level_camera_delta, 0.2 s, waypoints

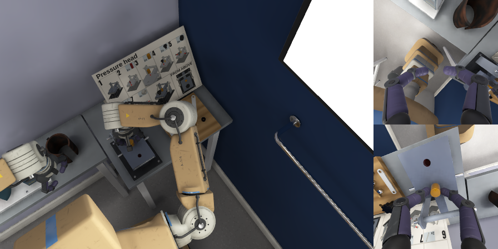R -220 1138 439, 0 100 0, -97 0 -26, 19, tips 0 -19 146, 0 17 147. L -439 1055 275, 0 100 0, 35 0 94, 27, tips 0 22 130, 0 -21 131. Base. Camera 2080, 0 91 41, 100 0 0

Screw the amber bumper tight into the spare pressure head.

R500491500500500500524t500485500i500516500 L500500500500500500501t500500500i500500500 B500500500
